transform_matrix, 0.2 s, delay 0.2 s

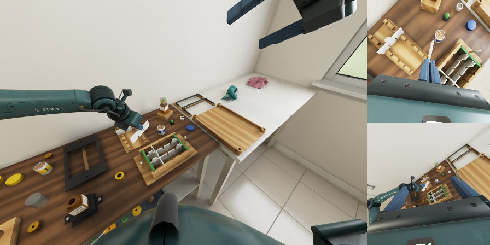R 402 -178 479, 69 50 -52, 32 -86 -40, 110. L 524 142 133, 39 -21 -90, -48 -88 -1, 3. Base. Camera 113 -9 500, 75 -8 -66, -11 -99 0
right matrix: 0.643 0.321 0.695 0.402 -0.108 -0.860 0.498 -0.178 0.758 -0.395 -0.519 0.479; gripper: 0.110
left matrix: 0.785 -0.479 0.392 0.524 -0.433 -0.878 -0.206 0.142 0.443 -0.009 -0.897 0.133; gripper: 0.003
base: 0.000 0.000 0.000

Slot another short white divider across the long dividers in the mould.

right matrix: 0.643 0.322 0.695 0.402 -0.107 -0.860 0.498 -0.177 0.758 -0.395 -0.519 0.479
left matrix: 0.883 -0.187 0.429 0.505 -0.168 -0.982 -0.083 0.111 0.437 0.001 -0.899 0.135; gripper: 0.000
